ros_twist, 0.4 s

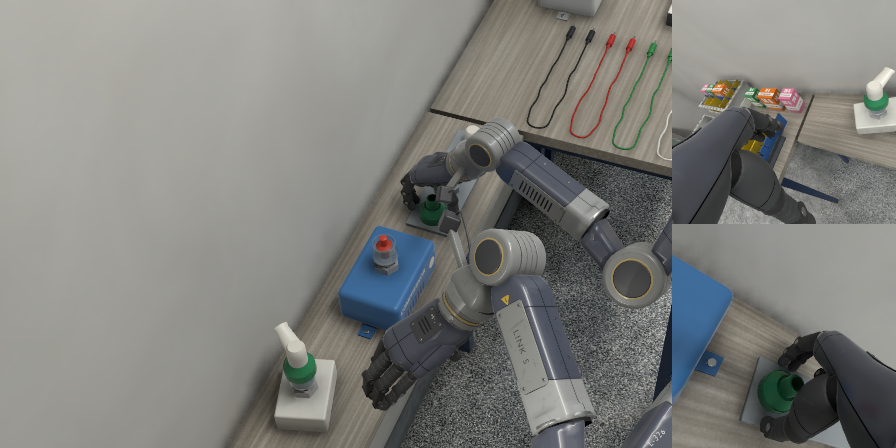R 603 -210 25, 0 0 -100, 96 -29 0, 63, tips 15 8 124, 23 85 125, 6 87 125, -10 41 66, -21 39 60. L 481 271 275, 7 -4 -100, -77 -63 -3, 96, tips 15 12 123, 21 -106 124, 4 -106 125, -13 -107 122, -28 -104 102. Base. Camera 185 1020 1497, 29 -59 -75, -94 -33 -11

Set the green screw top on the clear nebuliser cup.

right_twist: {linear: {x: 0.000, y: 0.000, z: 0.000}, angular: {x: 0.00, y: 0.00, z: 0.00}}
right_gripper: {position: 0.050}
right_thumb: {thumb_x: 0.000, thumb_y: 0.018, thumb_z: 0.000}
right_index: {index_x: 0.000, index_y: -0.020, index_z: 0.000}
right_middle: {middle_x: 0.000, middle_y: -0.020, middle_z: 0.000}
right_ring: {ring_x: 0.000, ring_y: 0.000, ring_z: 0.003}
right_little: {little_x: 0.001, little_y: 0.000, little_z: 0.003}
left_twist: {linear: {x: 0.000, y: 0.000, z: 0.000}, angular: {x: 0.00, y: 0.00, z: 0.00}}
left_gripper: {position: 0.096}
left_thumb: {thumb_x: 0.000, thumb_y: 0.000, thumb_z: 0.000}
left_index: {index_x: 0.000, index_y: 0.000, index_z: 0.000}
left_middle: {middle_x: 0.000, middle_y: 0.000, middle_z: 0.000}
left_ring: {ring_x: 0.000, ring_y: 0.000, ring_z: 0.000}
left_little: {little_x: 0.000, little_y: 0.000, little_z: 0.000}
cmd_vel: {linear: {x: 0.000, y: 0.000}, angular: {z: 0.000}}
